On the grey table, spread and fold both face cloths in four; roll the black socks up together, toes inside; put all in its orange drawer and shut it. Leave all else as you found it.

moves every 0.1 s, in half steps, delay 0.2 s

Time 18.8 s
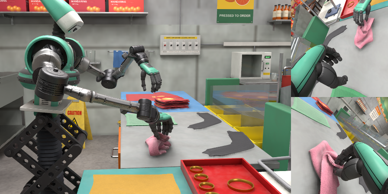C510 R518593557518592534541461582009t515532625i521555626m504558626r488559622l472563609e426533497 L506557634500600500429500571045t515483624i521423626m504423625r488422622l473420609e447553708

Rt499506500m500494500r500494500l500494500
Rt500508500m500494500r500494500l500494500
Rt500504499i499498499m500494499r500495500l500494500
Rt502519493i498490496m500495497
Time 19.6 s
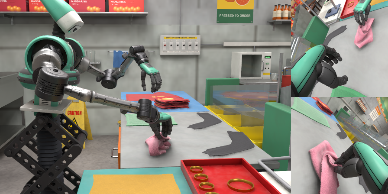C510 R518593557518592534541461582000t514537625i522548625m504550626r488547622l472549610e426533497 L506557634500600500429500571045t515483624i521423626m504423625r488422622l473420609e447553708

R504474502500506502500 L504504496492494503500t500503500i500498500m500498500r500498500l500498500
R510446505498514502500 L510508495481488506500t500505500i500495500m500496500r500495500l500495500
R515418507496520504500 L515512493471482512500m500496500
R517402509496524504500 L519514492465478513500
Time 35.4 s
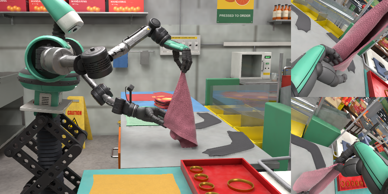C510 R543527569517598494594482471000t515542624i522549625m507550626r488547622l472549610e460517519 L525583569567534434429500429036t515478625i521428625m504427626r488427622l472425609e442569659

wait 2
Lt500494500i500504501m500506500r500505500l500504500
Li500504501
Lt500494500i500505500m500506500r500505500l500505500
Lt500495500i500508500m500506500r500505500l500505500
Lt500495500i500507500m500506500r500505500l500505500
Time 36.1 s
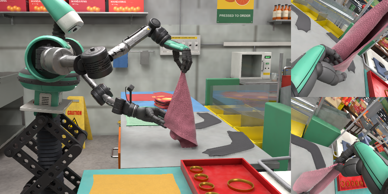C510 R543527569517598494594482471000t515542624i522549625m507550626r488547622l472549610e460517519 L525583569567534434429500429026t515473625i521432626m504433626r488432622l472429609e442569659

Lt500495500i500507500m500506500r500505500l500505500
Lt500495499i500508499m500506499r500505500l500506500
Lt500495499i500507499m500506499r500505500l500506500
Lt500495500i500506500m500506500r500505500l500506500
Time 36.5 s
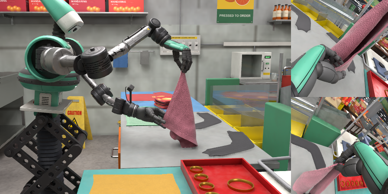C510 R543527569517598494594482471000t515542624i522549625m507550626r488547622l472549610e460517519 L525583569567534434429500429014t515468625i521439626m504439626r488437622l472435609e442569659

Lt500497500i500505500m500505500r500505500l500506500
Lt500497500i500505500m500505500r500505500l500506500
Lt500496500i500506499m500505500r500505500l500506500
Lt500495500i500506499m500505500r500505500l501506500
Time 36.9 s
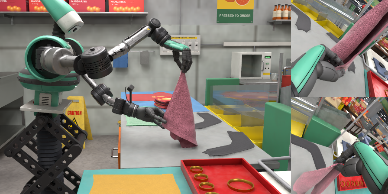C510 R543527569517598494594482471000t515542624i522549625m507550626r488547622l472549610e460517519 L525583569567534434429500429001t515463624i521447626m504447625r488444622l472443610e442569659

Lt500494500m500506500r500506500l501506500
Lt500492498m500503499r500506500
Lt502476491i498514495m500508496
Lt504463481i497522490m501512493
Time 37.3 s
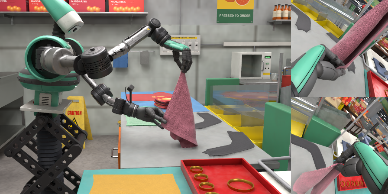C510 R543527569517598494594482471000t515543624i522549625m507550626r488547622l472549610e460517519 L525583569567534434429500429000t515463626i522448626m504450627r488450622l473449610e442569659

Lt505458477i497525488m502513493
hold
hold
R489502489504500502500 L491484509506506502500e514492523
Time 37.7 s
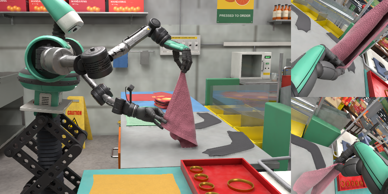C510 R543527569517598494594482471000t515543624i522549625m507550626r488547622l472549610e460517519 L525583569567534434429500429000t514461625i521449626m502452626r488453622l473451610e442569659

R476506478506500502500 L482466521513512507500e532480547
R463508467508498505500 L473448530521516512500e541468562
R455512460510498505500 L469440534527520514500e539466561
R453512456511498507500 L467434537529522516500e539458561
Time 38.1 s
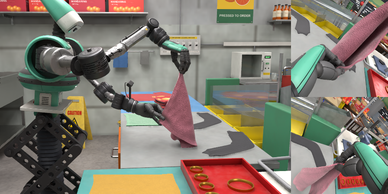C510 R539528565515599498595485471000t514543624i523550626m507552626r488547622l472549610e456518514 L521577572560543433425502434000t514461625i521449626m502452626r488453622l473451610e447565667

R452512456511498507500 L465434537529524516500e534456553
R451512458509498507500 L463432535529524516500e528456545
R449512460509498507500 L461436535529522516500e525458534
R447512459509498507500 L461440531529522514500
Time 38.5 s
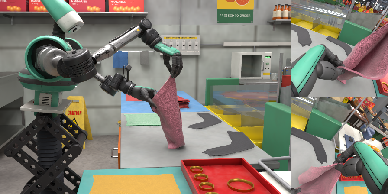C510 R530530558512599505595490471000t514543624i523550626m507552626r488547622l472549610e447519507 L515566579546560434416505446000t514460625i521449626m502452626r488453622l473451610e452559676

R445510461511500507500 L464444525529524514500
R443508463511500507500 L464450521529524516500
R441508465511498507500 L460454517529522516500
R439508467509498507500 L459454515529522516500e524446498
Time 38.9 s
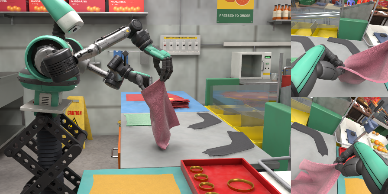C510 R519533550507599512596496471000t514544624i523550626m507553627r488547622l472549610e434518498 L506554585528577442408505461000t514460625i521449626m502452626r488453622l473451610e457550682

R439508467509498507500 L461456515529522516500e528426504
R439508467511498507500 L460456517529522516500e527412510
R438508469511498507500 L458458517529522516500e521408508
R438508473509498507500 L457464512529522516500i497524488e516410503
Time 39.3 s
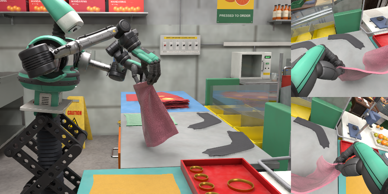C510 R504535542502598520596503473000t514544624i523550626m507554627r488547622l472549610e412512492 L496545590508591459402499478000t514460625i521449626m502452626r488453622l473451610e464534683

R436508475509498509500e418484501 L453472508527522516500e510412501
R420510477507498515500e417488505 L434482502516514519500e504420502
R405510478504498520500 L414488501508506523500e500428504
R407508482502500520500 L410496498504502522500e496434500
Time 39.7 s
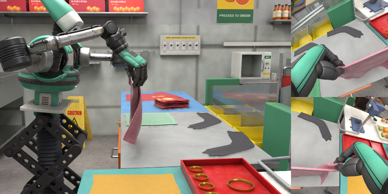C510 R490537537496596526596511474000t514544624i523550626m507554627r488547622l472549610e395508492 L485539592492596474401490491000t514460625i521449626m502452626r488453622l473451610e466516683

R421508485500500520500 L422506497502500518500e496450502
R441504489499498516500 L442506499503500514500e494454500
R459504491499498512500 L458506500501500512500e494464501
R479502492 L478504502e496478506
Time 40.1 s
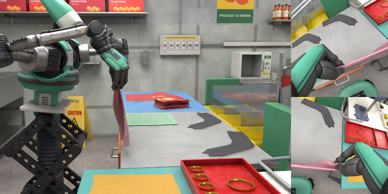C510 R474539535485595527594523474000t514544623i523550626m507554627r488547622l472549610e383507494 L469539591481595476403478492000t514460625i522449626m502452626r488453622l473451610e465507683

Le498494502
hold
hold
hold
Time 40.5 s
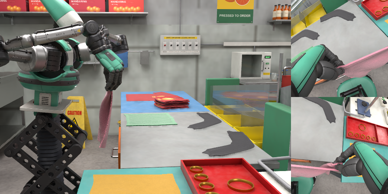C510 R470539535481594528593526475000t514544624i523551626m507554627r488547622l472549610e379506495 L464539590477595477404475492000t514460625i522449626m502452626r488453622l473451610e464501683

hold
hold
L502500502500500500500
hold
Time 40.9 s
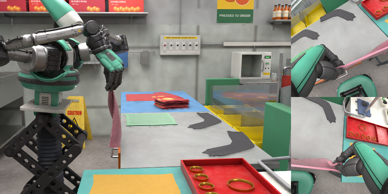C510 R470539535481594528593526475000t515544624i523551626m507554627r488547622l472549610e379506495 L465539591477594477404474492000t514460625i522449626m502452626r488453622l473451610e464501683

hold
hold
hold
hold
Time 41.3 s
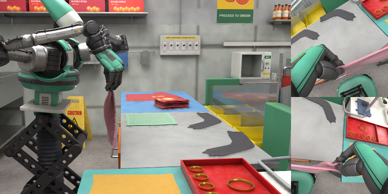C510 R470539535481594528593526475000t515544624i523551626m507554627r488547622l472549610e379506495 L465539590477595477404474492000t514460625i522449626m502452626r488453622l473451610e464501683

hold
hold
hold
hold
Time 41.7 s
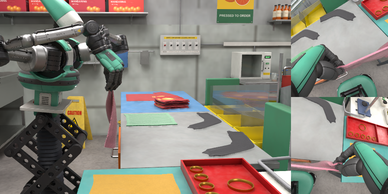C510 R470539535481594528593526475000t515544624i523551626m507554627r488547622l472549610e379506495 L465539590477595477404474492000t514460625i522449626m502452626r488453622l473451610e464501683

hold
hold
hold
hold
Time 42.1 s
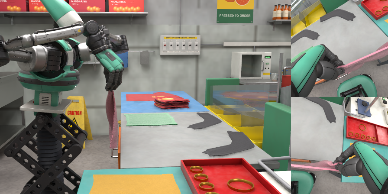C510 R470539535481594528593526475000t515544624i523551626m507554627r488547622l472549610e379506495 L465539590477595477404474492000t514460625i522449626m502452626r488453622l473451610e464501683

hold
hold
hold
hold
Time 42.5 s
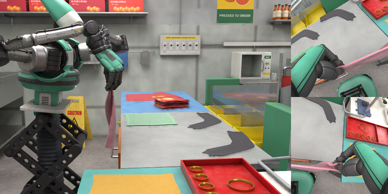C510 R470539535481594528593526475000t515544624i523551626m507554627r488547622l472549610e379506495 L465539590477595477404474492000t514460625i522449626m502452626r488453622l473451610e464501683

hold
hold
hold
hold
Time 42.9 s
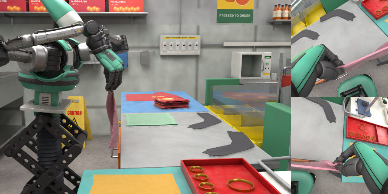C510 R470539535481594528593526475000t515544624i523551626m507554627r488547622l472549610e379506495 L465539590477595477404474492000t514460625i522449626m502452626r488453622l473451610e464501683

hold
hold
hold
hold
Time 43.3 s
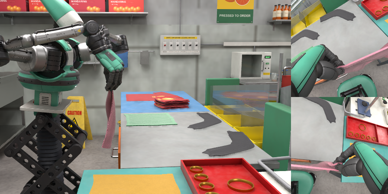C510 R470539535481594528593526475000t515544624i523551626m507554627r488547622l472549610e379506495 L465539590477595477404474492000t514460625i522449626m502452626r488453622l473451610e464501683

hold
R502522496498508500500 L502522502
R502546496498518500500 L506546502
R506568497498528500500 L510568503500500502500
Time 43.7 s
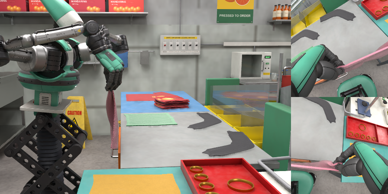C510 R470541535481594528593526473000t515544623i523551626m507554627r488547622l472549610e379506495 L465541590477595477404474492000t514460625i522449626m502452626r488453622l473451610e465502683

R514580497496532500500 L518580503
R532584501496526502500 L534584503
R552580502496516502500 L552580504500500500500
R570572504 L572572506
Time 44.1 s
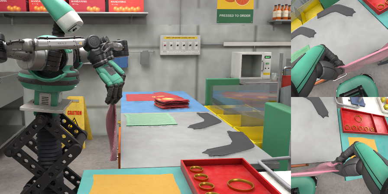C510 R473556535486594530585527455000t515544624i523551626m507554628r488547622l472549610e381503495 L468556591476594477404473492000t514460625i522449626m502452626r488453622l473451610e465510684

R582566505 L582566507502500500500e499526508
R588562507496502500500 L588562507e500524504
R588560507 L588560507e500526500
R586560507496500500500 L588560509500500498500
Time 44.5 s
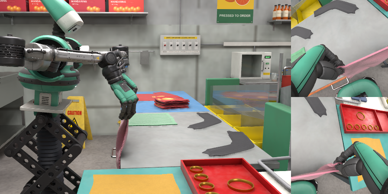C510 R489570536486595529584527453000t515544624i523551626m507554628r488547622l472549610e400509491 L484570592475595479404473492000t514460625i522449626m502452626r488453622l473451610e465516685

R588558507 L588560509502500498500
R590558507496500500500 L588560507502500498500
R590556507494500500500 L590558507502500496500
R592554508492498497500 L592554508502500496500e501522468
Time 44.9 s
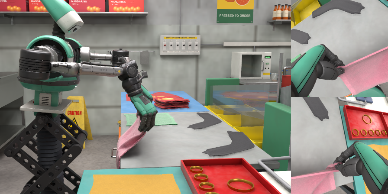C510 R504581538485595528584527452000t515544624i523551626m507554628r488547622l472549610e415517492 L500581593475595480404473492000t514460625i522449626m502452626r488453622l473451610e466520684

R594550510492498497500 L594552510504500494500
R594548510492500497500e581538545 L594550510506502495500
R592546510490500497500 L592548508506502495500
R582540509 L582544507504500494500e489540441
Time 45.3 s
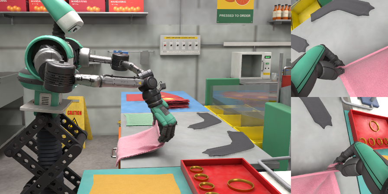C510 R523592540485596525584526452000t515544623i523551626m507554628r488547622l472549610e432527498 L519592595476596483404475492000t514460625i522449626m502452626r488453622l473451610e466525677

R570536508492498497500 L570538506502500494500
R554526504 L552530506502500494500
R538518503 L538520505
R520508502496500498500 L520514504502500496500
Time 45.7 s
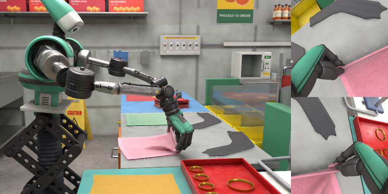C510 R539600541485597520585523452000t515544623i523551626m507554628r488547622l472549610e446534508 L535600596478597486403477492000t514460625i522449626m502452625r488453622l473451610e464532664

L508508503502500498500
hold
hold
hold
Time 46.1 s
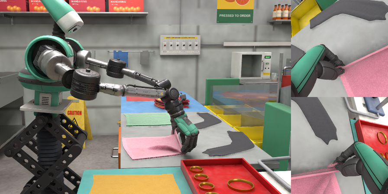C510 R543602541486597519585521452000t515544623i523551626m507554628r488547622l472549610e450535513 L539602597479597488403478492000t514460625i522449626m502452625r488453622l473451610e462533658

R500498500500500498500t504527485i496481491m498488493r499504500l499503500 L500498502t505468483i498518491m503506495r499496500l498496500
Rt502504496i498500498m497503497r499514501l498514501 Lt502491495i499499499m501492500r498483503l497488501
R502496500t500480501i499516501m498517498r499523500l499521501 L500496500500500498500t501516500i500482500m501476502r499477501l499477501
R502494500498500498500t501474502i499520500m499516499r500522500l501522500 L502494500t500523500i500479499m500480500r499475501l501478500
R504490502t502473502i498520499m499516499r501514499 L504490500500500496500t500526501i500479499m501485499r501486499
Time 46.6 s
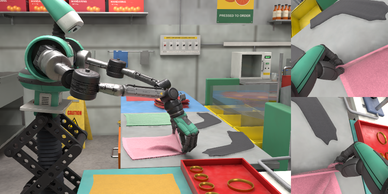C510 R543602541487597519585521451000t513543623i522554626m505556626r487555622l470557610e450535512 L539602597480597488403479492000t515459624i521445626m504448625r486443624l471444610e462533658

R506484502496500496500t500487500i499512498r501507499l502508499 L504484500502500494500t500513500i500489499m501491498r501494498l502493499
R508476503497500494500t500497499i500505499 L506478500503500492500t500503500i500497500m500495500
R508470503495494494500t500501500m500501500 L506472500503502492500l500498499
R508470503495486494500t500501500i500499500 L504470500503504490500t500498500
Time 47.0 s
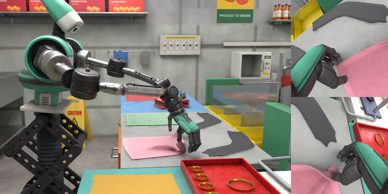C510 R545599541490598516585517451042t515518624i521575625m504574625r487574621l473576610e450535512 L540599597484598489402483491042t515483624i521424625m504426625r487425622l473424610e463532659

R504472502493470493500i500499500 L502470500505510490500i500501500
R502474500493458493500 L500474502507514493500e505496516
R500474498493450493500 L496476502507516493500e504498518
R498474498492450495500 L496476504507516493500
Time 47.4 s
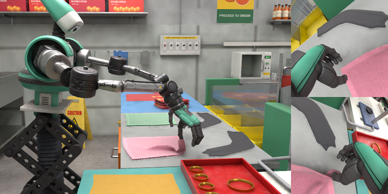C510 R546594541492599511593511464041t515519624i521574625m504574625r487575621l473577610e449533511 L541593597489599493401489496040t515481624i521425625m504425625r487425621l472423609e464529662

R498476498492456495500 L498476504506514495500
R498482498494462496500 L496482504506512497500
R498486498496472498500 L498486502504510496500
R498490498498480498500 L498490500502508496500
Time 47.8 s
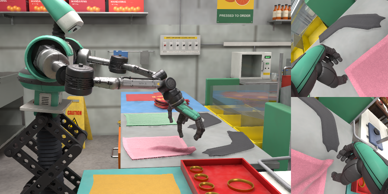C510 R546588541495600502600505499041t515519624i521574625m504574625r487575621l473577610e446531507 L540588598494600499400494507040t515481624i521426625m504425625r487425621l472423609e465528666

R498494500498488500500 L498494500
hold
R500500500500500500500
hold
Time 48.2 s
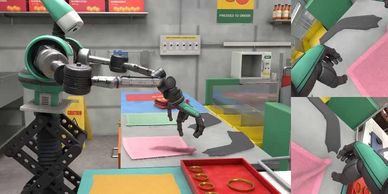C510 R545587540495600500599505509041t515519624i521574625m504574625r487575621l473577610e445530507 L540587598495600501401495511040t515481624i521426625m504425625r487425621l472423609e465527668

R496502500 L500500500
R478506502500498500500 L496506500
R457514504500496500500e470490477 L490514497
R435522507500492500500e454486468 L484524495
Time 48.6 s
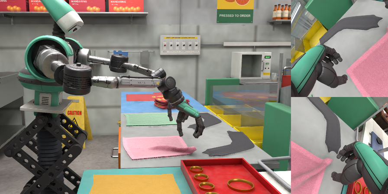C510 R545587540495600500599505509041t515519624i521574625m504574625r487575621l473577610e445530507 L540587598495600500401495510040t515481624i521426625m504425625r487425621l472423609e465527668

R423526508502490498500 L480528494
R423528508502490500500 L482526497500500502500
R435524507500492500500 L486520497
R451518506500494500500 L488516497e498520500
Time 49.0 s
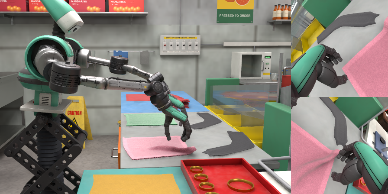C510 R531592542496600500599504515041t515519624i521574625m504574625r487575621l473577610e436528501 L537592597495600500401495510040t515481624i521426625m504425625r487425621l472423609e465529668

R466512503 L492512497e496522500
R482506502 L496506500
hold
hold
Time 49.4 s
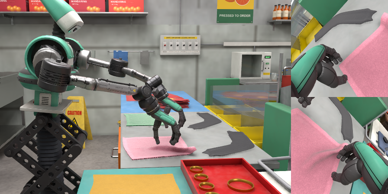C510 R522596543497600499598503518041t515519624i521574625m504574625r487575621l473577610e429526497 L535595597494600500401494510040t515481624i521426625m504425625r487425621l472423609e464533668

hold
R500510500500498500500 L500510500
R500526500 L498528498500498500500
R500536500 L498536498
R500530500 L498532500
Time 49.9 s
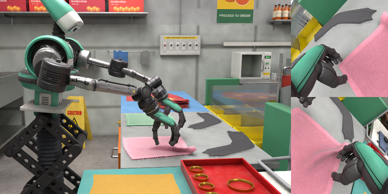C510 R521597543496600500598504519041t515519624i521574625m504574625r487575621l473577610e428526497 L535597597495600500401495510040t515481624i521426625m504425625r487425621l472423609e464533668

R500518500500498500500 L500520502
R500510500
L500502500
R498502500 L498502498
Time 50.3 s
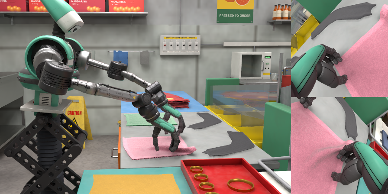C510 R522603543496600500598504520041t515519624i521574625m504574625r487575621l473577610e430528497 L535603597494600500401494510040t515481624i521426625m504425625r487425621l472423609e463537667

R498502500
R500502500 L500502500
R500502502 L500502500
R500502502
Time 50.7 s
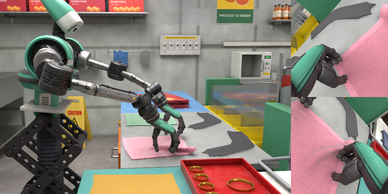C510 R522604543496600500598504520041t515519624i521574625m504574625r487575621l473577610e430528498 L534604596494600500401494510040t515481624i521426625m504425625r487425621l472423609e463537666

hold
L500500500
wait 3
R500500500 L500500502
R500502500
L498502500
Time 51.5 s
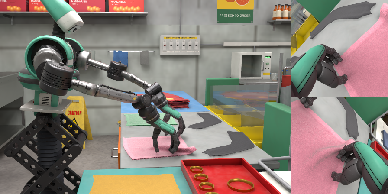C510 R522604543496600500598504520041t515519624i521574625m504574625r487575621l473577610e430529498 L534604596494600500401494510040t515481624i521426625m504425625r487425621l472423609e463537666

R498502500 L498502500
L500502500
hold
R500500500
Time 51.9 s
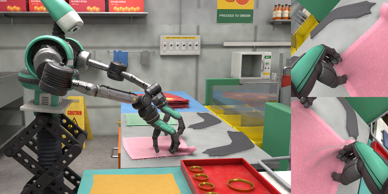C510 R522605543496600500598504520041t515519624i521574625m504574625r487575621l473577610e430529498 L534605596494600500401494510040t515481624i521426625m504425625r487425621l472423609e463538666

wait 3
R500500500 L498500500
R500502500 L498502500
L500504500
hold
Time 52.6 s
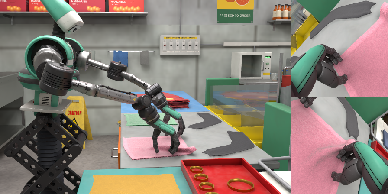C510 R522605543496600500598504520041t515519624i521574625m504574625r487575621l473577610e430529498 L534605596494600500401494510040t515481624i521426625m504425625r487425621l472423609e462538666

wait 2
R500500500
R500502500 L500502502
hold
R498502500 L500502500
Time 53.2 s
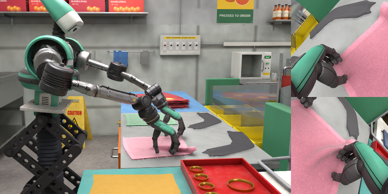C510 R522605543496600500598504520040t515519624i521574625m504574625r487575621l473577610e430529498 L534605596494600500401494510040t515481624i521426625m504425625r487425621l472423609e462538666

R498502500 L498502500
hold
hold
Rm500500501
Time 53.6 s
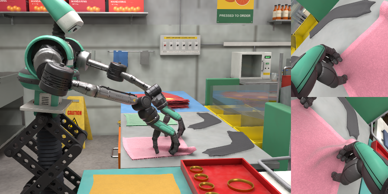C510 R522606543497600500598503520040t515519624i521574625m504574625r487575621l473577610e430529498 L534606597495600500401494510040t515481624i521426625m504425625r487425621l472423609e462538666

Ri500500501
hold
R500502500 L500500500
L500502500
hold
L500502500
Rm500501500
hold
Ri500501499
hold
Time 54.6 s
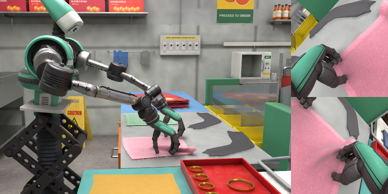C510 R522606543497600500598503520040t515519624i521574625m504574625r487575621l473577610e430529498 L534606597495600500401495510040t515481624i521426625m504426625r487425621l472423609e462538666

R498502498500502500500m501501500 L500502500
R495502492500506500500
R491502485500508502500
R490502481500510502500
R488502479500512500500 L500502500m501500500
R486502477500512500500i500500501m499500501
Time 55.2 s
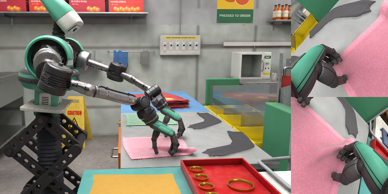C510 R521606541497600500599503517041t515519624i521575625m505575625r487575621l473577610e429529497 L534606597495600500401495510040t515481624i521426625m504426625r487425621l472423609e462538666

R488500479500512500500
R489502483500510502500t500503500m499500500r500496500l500497500
R491502485500508502500t500501500i500499500r500501500l500500499
R493502489500506500500r500501500l500501500 Lm499500500
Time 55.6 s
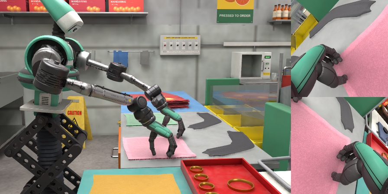C510 R518605537497600500600503507041t515519624i521575626m504575626r487574621l473577610e425527496 L534606597495600500401495510040t515481624i521426625m505426625r487425621l472423609e462538666

R497502492500504500500t500499500l500502500 L500502500
hold
hold
hold
